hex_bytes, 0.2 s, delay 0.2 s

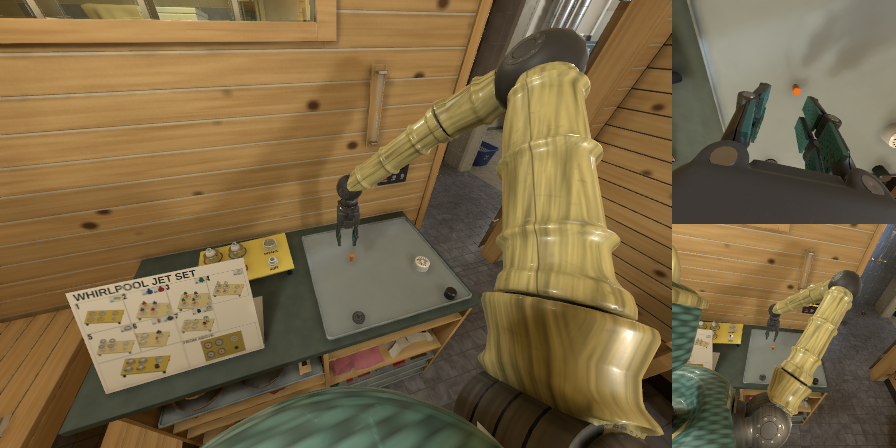R 42 612 639, -1 100 0, 100 1 2, 44. Base. Head -22 40. Camera 753, 0 64 77, 100 0 0

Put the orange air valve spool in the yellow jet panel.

80684D8D18058117109A5800800800800800
